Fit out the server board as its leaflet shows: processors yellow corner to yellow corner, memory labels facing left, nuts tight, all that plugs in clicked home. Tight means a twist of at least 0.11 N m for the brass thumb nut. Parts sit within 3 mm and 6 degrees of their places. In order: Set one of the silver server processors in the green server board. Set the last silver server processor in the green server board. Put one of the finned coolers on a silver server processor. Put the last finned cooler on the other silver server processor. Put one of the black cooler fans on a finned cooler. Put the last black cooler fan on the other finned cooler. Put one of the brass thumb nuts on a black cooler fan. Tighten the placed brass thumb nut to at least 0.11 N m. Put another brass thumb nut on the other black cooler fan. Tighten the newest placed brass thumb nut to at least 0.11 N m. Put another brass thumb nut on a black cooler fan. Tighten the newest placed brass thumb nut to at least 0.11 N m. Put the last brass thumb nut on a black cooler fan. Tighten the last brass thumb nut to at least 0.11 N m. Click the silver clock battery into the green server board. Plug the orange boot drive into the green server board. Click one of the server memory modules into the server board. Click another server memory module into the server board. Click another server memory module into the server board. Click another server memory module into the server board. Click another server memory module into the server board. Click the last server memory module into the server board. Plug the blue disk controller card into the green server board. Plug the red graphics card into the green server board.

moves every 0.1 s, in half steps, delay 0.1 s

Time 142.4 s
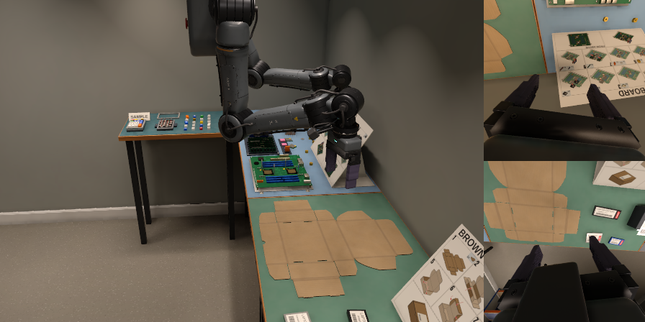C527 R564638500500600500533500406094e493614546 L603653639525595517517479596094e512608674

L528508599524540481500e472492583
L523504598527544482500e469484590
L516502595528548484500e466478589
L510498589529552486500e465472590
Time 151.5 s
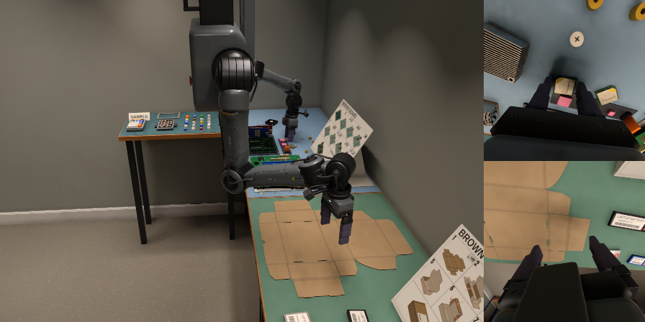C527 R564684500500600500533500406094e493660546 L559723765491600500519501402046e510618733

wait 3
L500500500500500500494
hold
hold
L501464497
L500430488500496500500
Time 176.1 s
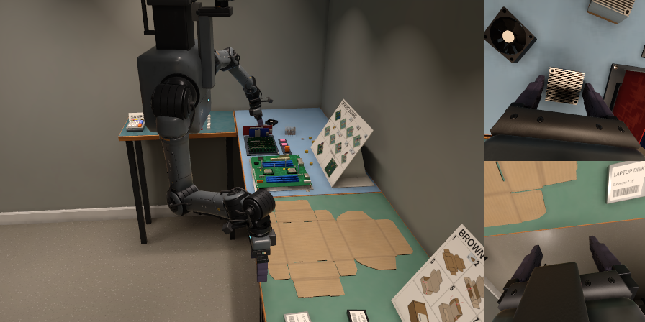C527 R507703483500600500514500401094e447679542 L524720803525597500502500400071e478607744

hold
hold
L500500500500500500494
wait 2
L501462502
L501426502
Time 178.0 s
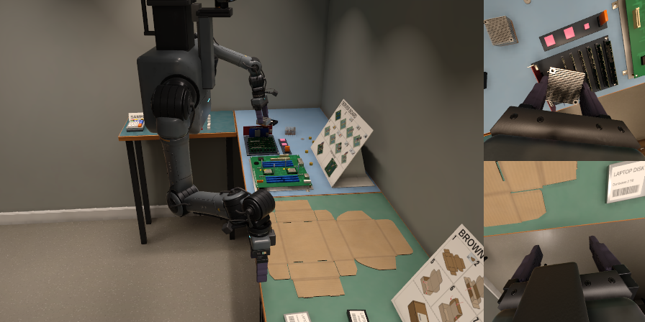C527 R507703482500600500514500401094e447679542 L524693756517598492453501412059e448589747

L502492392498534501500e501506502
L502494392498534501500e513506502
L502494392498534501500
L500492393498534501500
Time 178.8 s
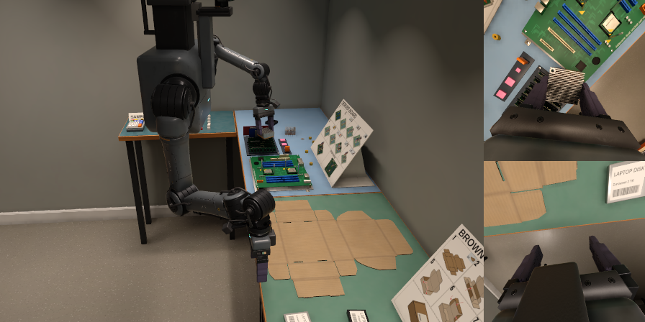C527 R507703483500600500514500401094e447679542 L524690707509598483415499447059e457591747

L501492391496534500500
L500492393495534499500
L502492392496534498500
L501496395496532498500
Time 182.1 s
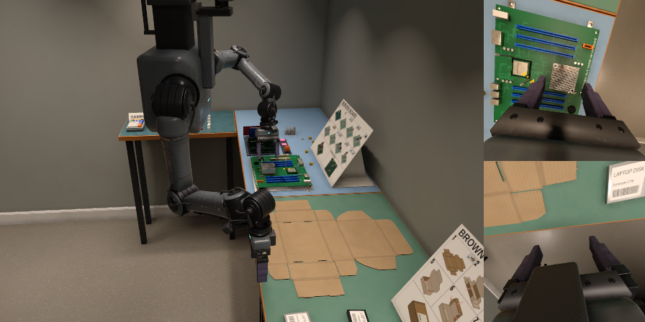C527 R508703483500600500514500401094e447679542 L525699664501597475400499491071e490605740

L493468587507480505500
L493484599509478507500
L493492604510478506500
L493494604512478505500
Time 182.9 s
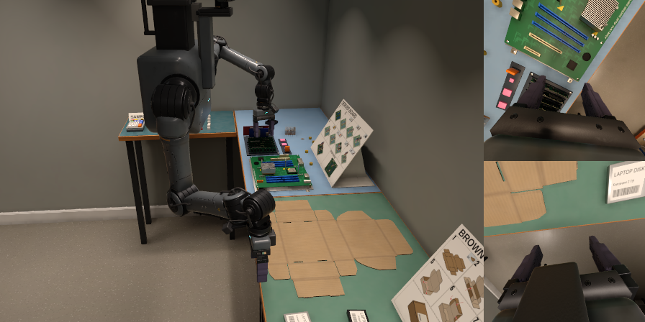C527 R507703483500600500514500401094e447679542 L522691707500599489409496459071e464593747

L494494601510478501500
L492494602510478501500
L493494595510480501500
L497496574507484500500
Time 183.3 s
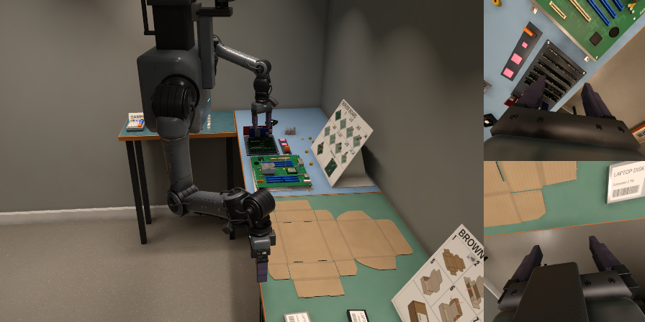C527 R507703483500600500514500401094e447679542 L520689729500600496417498444071e456591747

L497496550507488500500
L499498526
L500500507502498499500
hold
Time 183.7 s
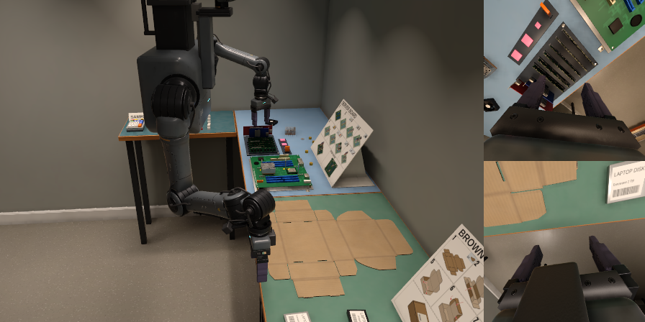C527 R507703483500600500514500401094e447679542 L520689739500600500421500438071e453590747

hold
B501500499
B506502489
B515504472
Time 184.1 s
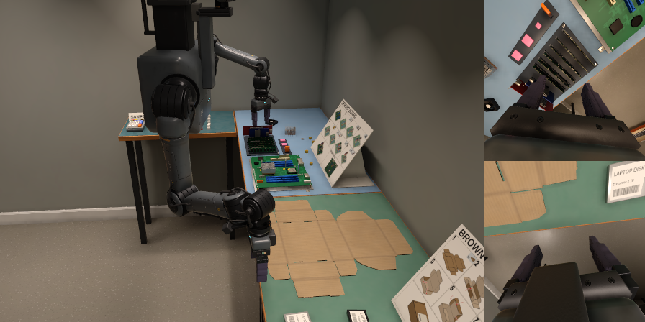C527 R507703482500600500513500401094e447679542 L520689738500600500421500438071e453590747

B524505456
B528506450
B526506454
B518504467
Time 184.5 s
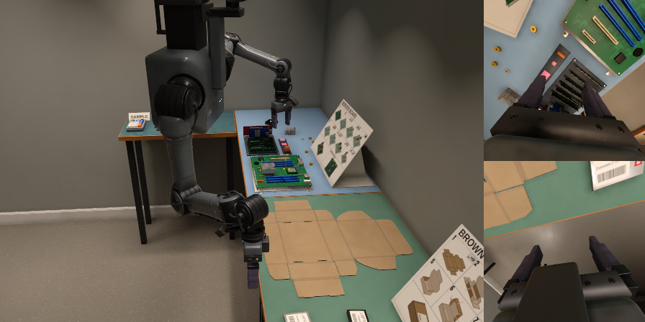C527 R502702476500600500500500400094e449679543 L549689728501600500414501449071e479590746

B507502485
hold
hold
hold
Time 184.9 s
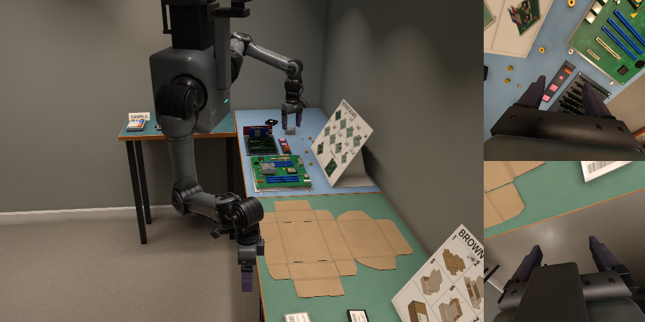C527 R499703474500600500496500400094e450679543 L557689724500600500412500453071e493590744

hold
hold
hold
hold
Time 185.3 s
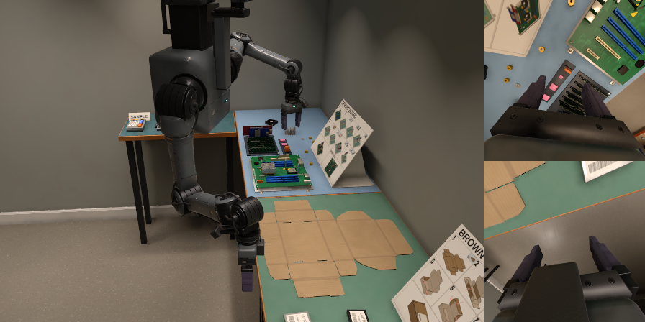C527 R499703474500600500496500400094e450679543 L556689724500600500412501453071e493590744

hold
L503512533500486496500
L505524569499472494500
L506530589498464492500
L509534594497462490503
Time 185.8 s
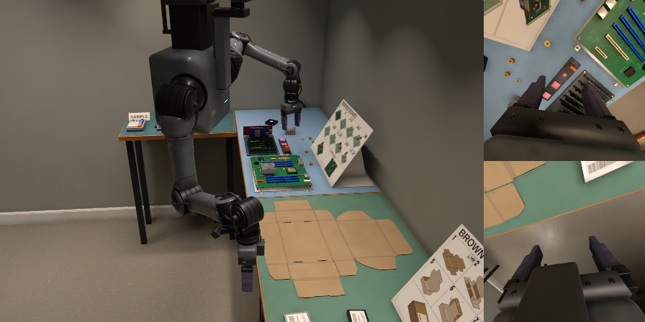C527 R499703474500600500496500400094e450679543 L557692731503600500417502444071e491589744

L509536599496460489500e489506502
L508534600496460489500e494512501
L508534600496460489500
L509534599494460490500
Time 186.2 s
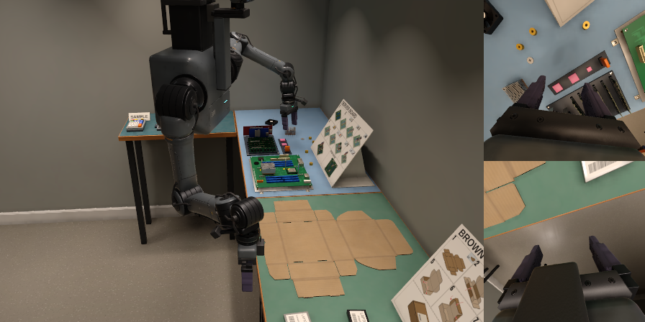C527 R499703474500600500496500400094e450680543 L559699752511599499438505422074e490590744

L511534598494460490500
L511534598494460490500
L508536597492460491500
L507534591492462491503
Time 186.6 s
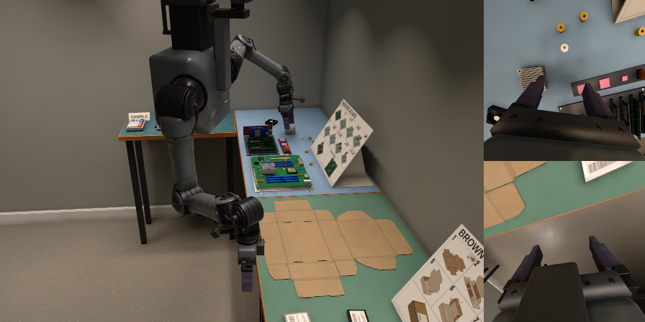C527 R499703474500600500496500400094e450680543 L561707775519598498466505406074e496594743

L507524572493470492500
L506516550494480494500
L502510524498490497500
hold
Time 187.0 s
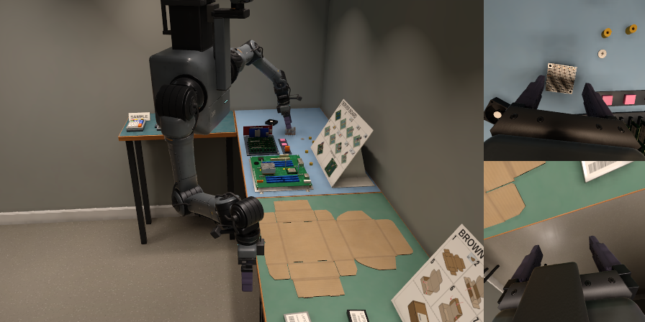C527 R499703474500600500496500400094e450680543 L563712791524597497488500401077e506600741

L500502500
hold
hold
hold
L503516501
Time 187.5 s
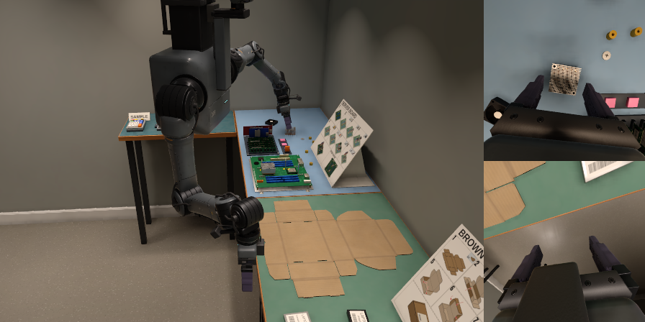C527 R499703474500600500496500400094e450680543 L563713792525597498489500401077e507600741

L507532500500498500500
L511534498
L506528499
L503518501
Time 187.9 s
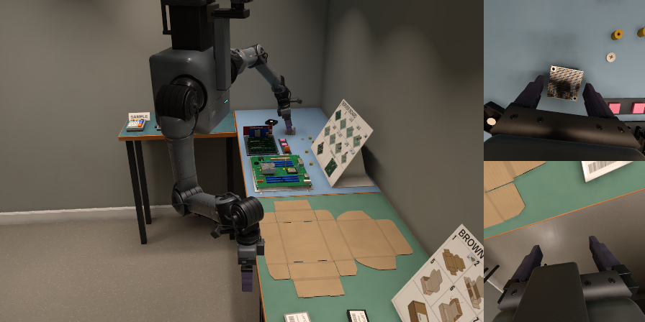C527 R499703474500600500496500400094e450680543 L564718792525597498490500401077e512604739

hold
L500500500
L500498500500500500477
hold
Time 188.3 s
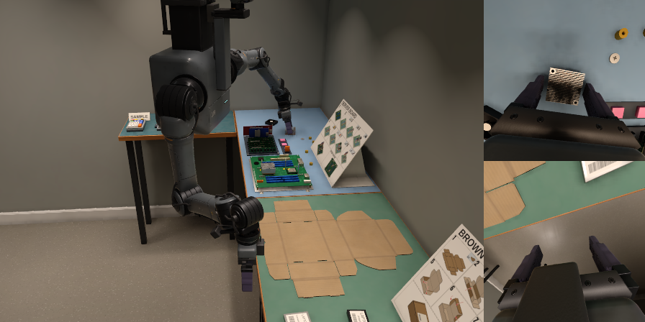C527 R499703474500600500496500400094e450680543 L564721792525597498490500401077e513606738

hold
hold
hold
hold
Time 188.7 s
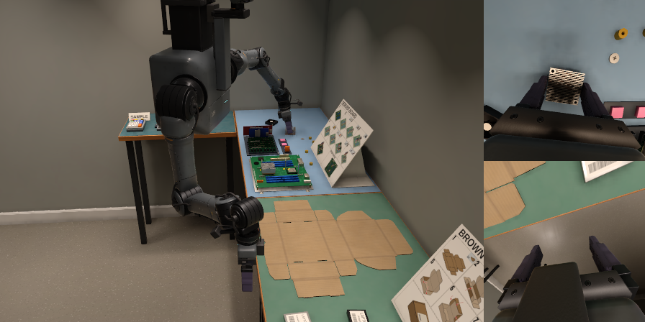C527 R499703474500600500496500400094e450680543 L564720792525597498490500401060e513606738

hold
hold
L500468500
L499436491500502500500e455452522
L495432464501512502500e440444524
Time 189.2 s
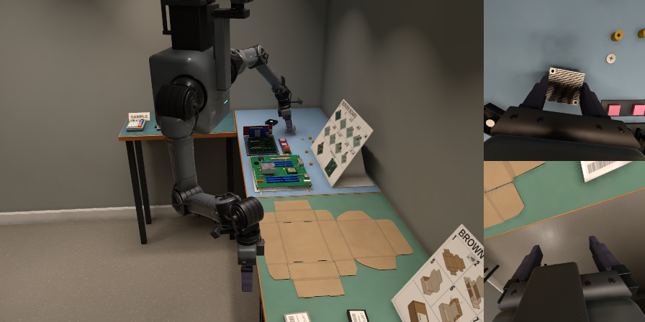C527 R499702473500600499496499400094e450680543 L564716791525597498490501401059e512603739

L493444432502522503500e437446519
L493462409500528504500
L492474400500532504500
L493480397499534503500
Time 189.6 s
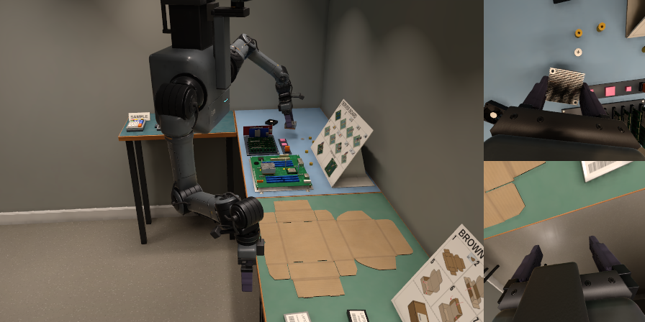C527 R499703474500600500496500400094e450679543 L563705776522597495473501404059e499592743

L491482398499532503500
L489484398501532502500
L490484397501532502500e479488500
L491482398499532503500e484494500
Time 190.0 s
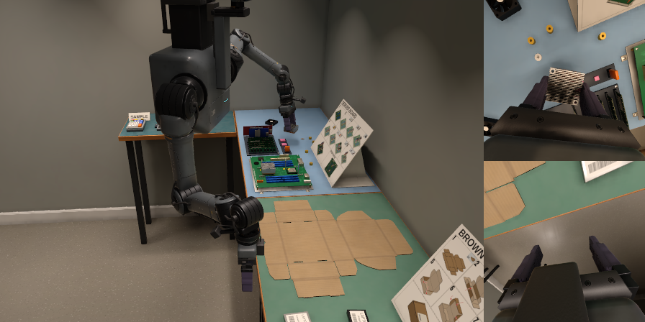C527 R499703474500600500496500400094e450679543 L561702753518598492450502414059e491587744

L492482400499532503500
L491482401498532501500
L490482399498532501500
L490482399498530501500
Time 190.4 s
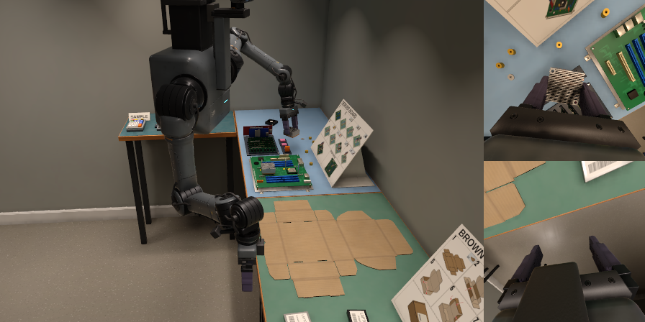C527 R499703474500600500496500400094e450679543 L559698730514598487430501428059e489585744

L491484398498530501500
L491484398498532501500e516514500
L491482398498532501500
L492482400496532500500
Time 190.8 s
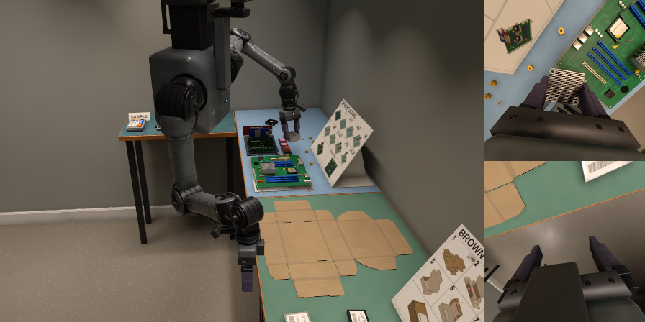C527 R499703474500600499496499400094e450679543 L556694705510598483413500450059e492586744

L491484401496532500500
L491482401497532499500
L491482398497532499500
L491482398496530498500
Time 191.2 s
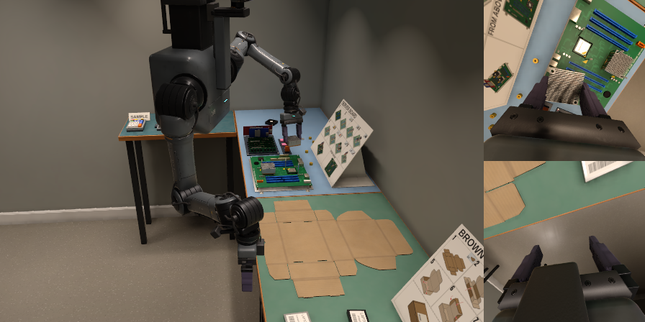C527 R499703474500600500496500400094e450679543 L554691686506598480405500470059e499589743

L492488403495530499500
L492514419495526499500
L494542439497518499500
L498546469499510498500
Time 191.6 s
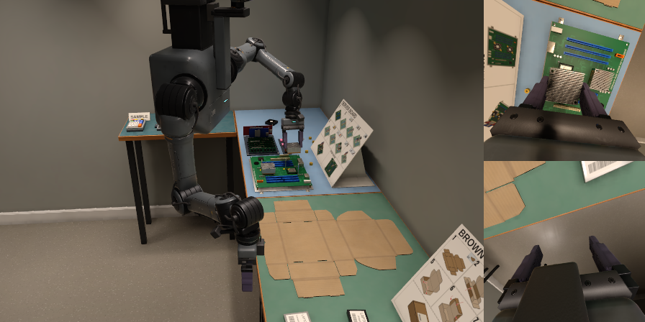C527 R499703474500600500496500400094e450679543 L552694665502597476400500492059e514598738

L499536491
L499522503
L500512504
hold
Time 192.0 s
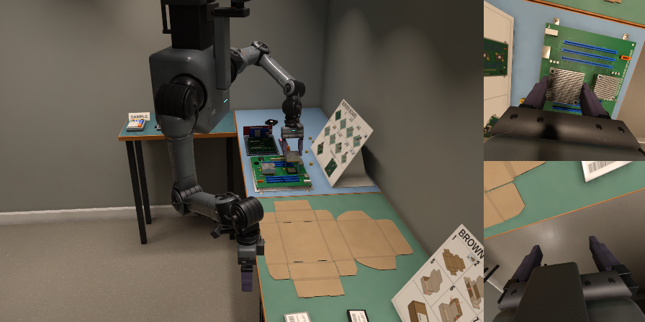C527 R499703474500600500496500400094e450679543 L552699664502597475400501493059e516600737

L500500500
hold
hold
L498516501499500503500
L497536499498500504500
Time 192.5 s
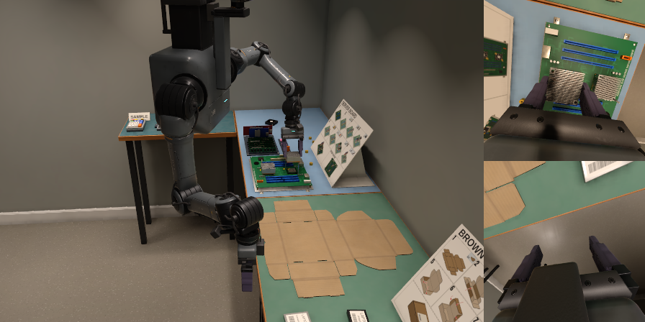C527 R499703474500600500496500400094e450679543 L552700663502597475400501493059e516600737

L499544498
L500544500
L500538500
L500532500
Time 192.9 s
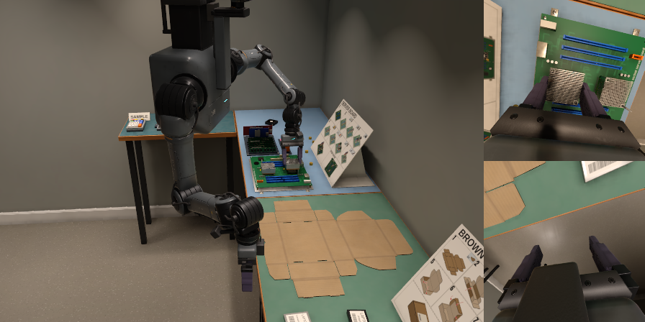C527 R499703474500600500496500400094e450679543 L552710663501597474400499493060e518603736

L500518500
L498506501
hold
hold
L500502500501500502511
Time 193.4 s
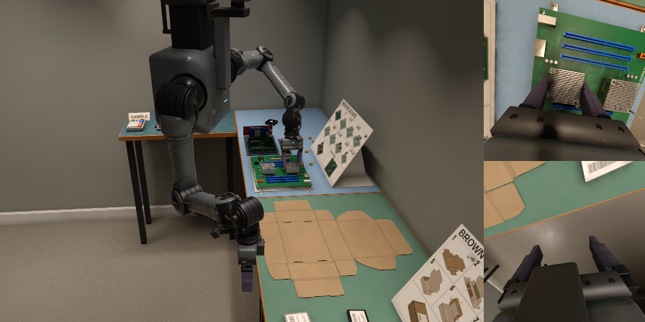C527 R499703474500600500496500400094e450679543 L552713663501597474400499493059e519605735

hold
hold
hold
hold
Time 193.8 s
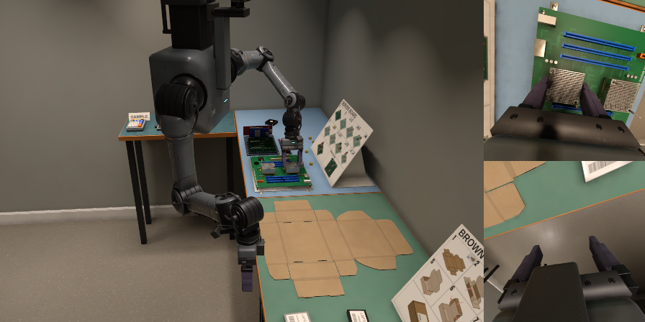C527 R499703474500600500496500400094e450679543 L552713663501597475400499493068e520606735

hold
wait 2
L500466500
L499430503
L497414518500496500500
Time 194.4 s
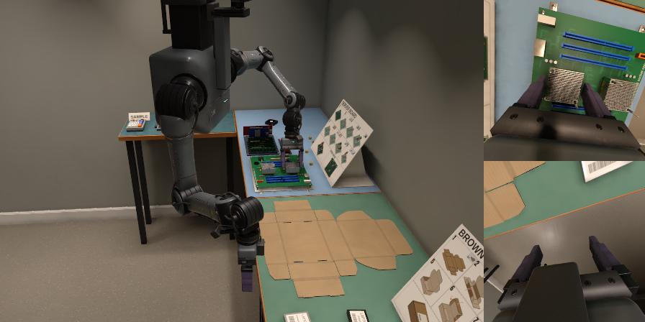C527 R499703474500600500496500400094e450679543 L552711663500597475400499493070e519605735

L492418537504492502500
L482442564507486505500
L477470588507480505500e429460525
L474486599507478505500
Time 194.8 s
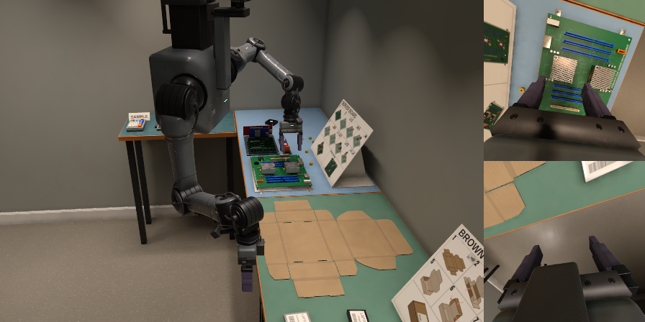C527 R499703474500600500496500400094e450679543 L550694672501597478401498487070e509595740

L474492601510478506500
L472496602510478506500
L474494601509476504500
L474494601511476503500
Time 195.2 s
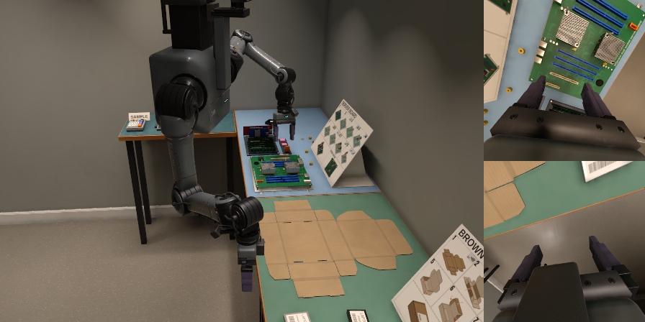C527 R499703474500600500496500400094e450679543 L544692694500599484405496470070e493586743

L474494601511478503500
L474494599511478503500e450476497
L473494600511478503500e456480496
L474494599511478503500e460478495
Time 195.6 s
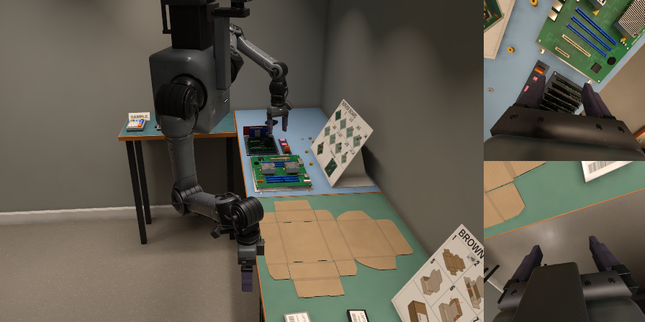C527 R499703474500600500496500400094e450679543 L538690716500600492412496453070e481579743

L476494593510478501500e466482494
L481496574507484500500
L488496551505488501500
L495498526
